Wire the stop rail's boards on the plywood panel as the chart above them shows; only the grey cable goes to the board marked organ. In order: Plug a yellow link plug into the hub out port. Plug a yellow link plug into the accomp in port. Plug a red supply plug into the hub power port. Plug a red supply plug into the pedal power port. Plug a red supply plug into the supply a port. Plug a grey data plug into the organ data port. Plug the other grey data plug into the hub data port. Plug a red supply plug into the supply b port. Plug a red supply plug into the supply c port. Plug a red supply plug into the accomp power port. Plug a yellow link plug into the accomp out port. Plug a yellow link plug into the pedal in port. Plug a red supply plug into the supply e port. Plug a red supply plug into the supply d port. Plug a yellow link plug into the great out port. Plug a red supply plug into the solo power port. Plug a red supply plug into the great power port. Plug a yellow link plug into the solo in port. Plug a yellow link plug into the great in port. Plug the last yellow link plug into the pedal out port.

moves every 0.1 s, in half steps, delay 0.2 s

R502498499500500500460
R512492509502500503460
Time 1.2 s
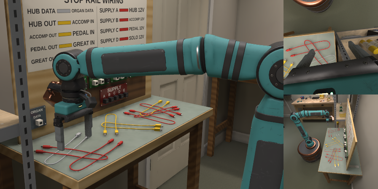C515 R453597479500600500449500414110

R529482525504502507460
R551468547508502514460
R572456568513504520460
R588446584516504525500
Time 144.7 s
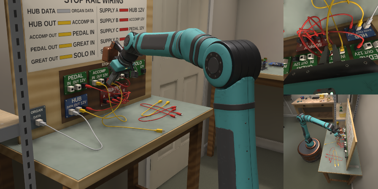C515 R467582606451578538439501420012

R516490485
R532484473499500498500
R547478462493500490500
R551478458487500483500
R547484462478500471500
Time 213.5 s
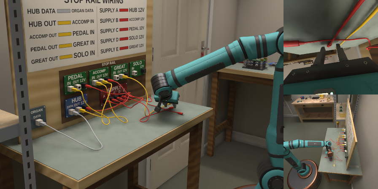C515 R539621646526564572406500534036

R502500499
hold
hold
hold
R502498499500500500464
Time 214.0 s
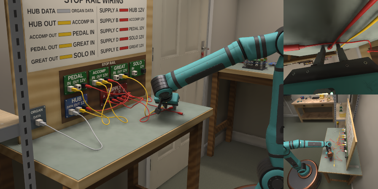C515 R539623646526564572406500534036

hold
hold
hold
R502494499
R502478499
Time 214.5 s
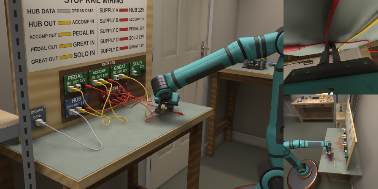C515 R539623646526564572406500534011

R502458499500498500500
R503428501500494500500
R501408504500488500500
R496406508502476499500
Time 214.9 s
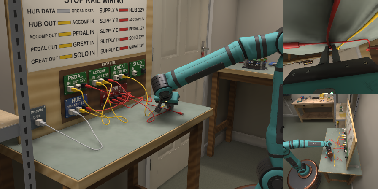C515 R539621646526564572406500533011

R491416511502464499500
R486430517502454499500
R483438523502450501500
R478442526502448502500
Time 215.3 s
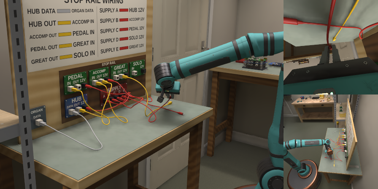C515 R539607647519564574403500524011

R477444529502448502500
R473446529502448502500
R473448529502448502500
R473448530502448502500
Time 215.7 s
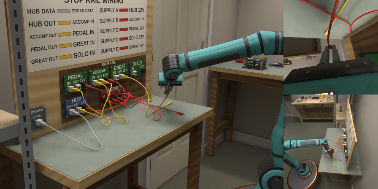C515 R535599651498564577400501497011

R473450530502446500500
R472450530502446500500
R470452530501446503500
R467454530501448503500
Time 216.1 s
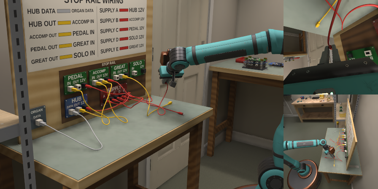C515 R531591655477564574405500470011

R465458532501448503500
R462464534501448503500
R461470534501450503500
R462478534502454504500
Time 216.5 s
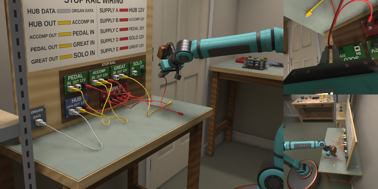C515 R526584660457563565417500445011

R462486531503462503500
R468496530503472503500
R472502525501482501500
R481504518
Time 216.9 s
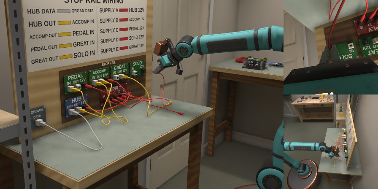C515 R519581665442563552433500426011

hold
R497498502
hold
hold
